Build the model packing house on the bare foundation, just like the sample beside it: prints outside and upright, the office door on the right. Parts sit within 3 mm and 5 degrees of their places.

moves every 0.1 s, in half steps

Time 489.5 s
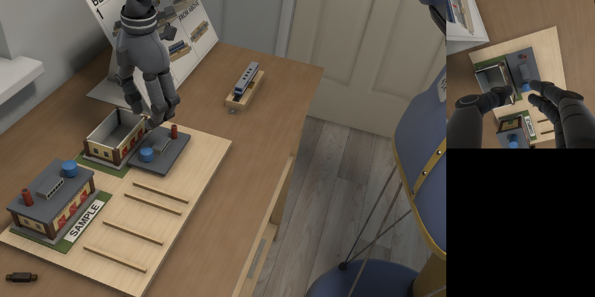C541 R470628426500600499579500439030t500474676i515526678m485526678e528505514

R535522509502448502500e508494505
R522534504502468500500
R512534501500484500500
R506524498500494500500
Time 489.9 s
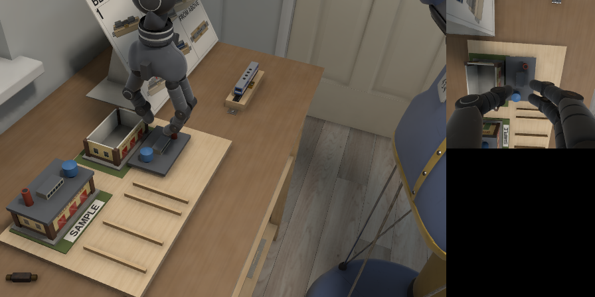C541 R475634427499600500593501463030t500474676i515526678m485526678e529505514

R502512498
R502506498
R502504498
hold
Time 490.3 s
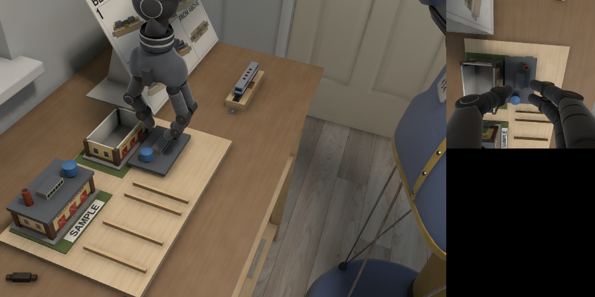C541 R475637428499600500593501464030t500474676i515526678m485526678e528506514

hold
hold
R502512498
R502526500
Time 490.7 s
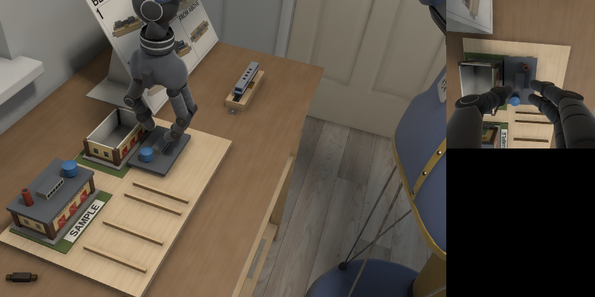C541 R475639428499600500593501464030t500474676i515526678m485526678e527507514

R502540500
R502544500498498502500e482526503
R504538500
R502524500
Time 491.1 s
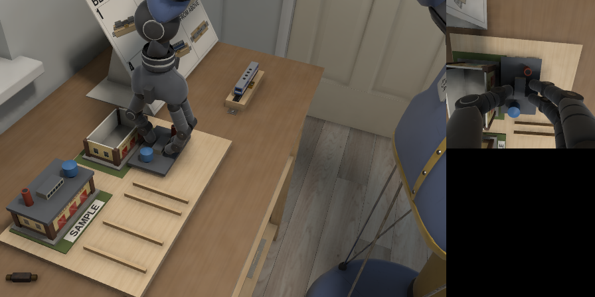C541 R475648428499600499594501465030t500474676i515526678m485526678e524511515

R502512498500500500500
hold
hold
Rt500504500i500496500m500496500
R502500498
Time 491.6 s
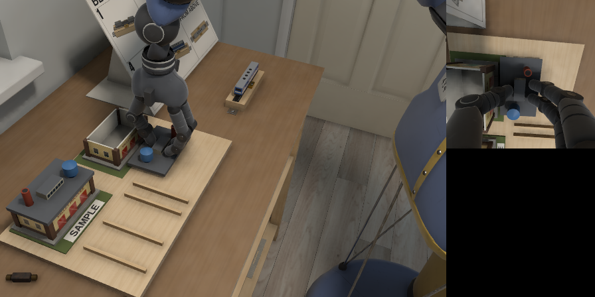C541 R475648428499600499594501465029t500474676i515525678m485525678e523512515

Ri500496500m500495500
Rt500499500i500496500m500496500
Ri500496500m500496500
Ri500496500m500496500
Ri500496500m500496500
Ri500496500m500496500
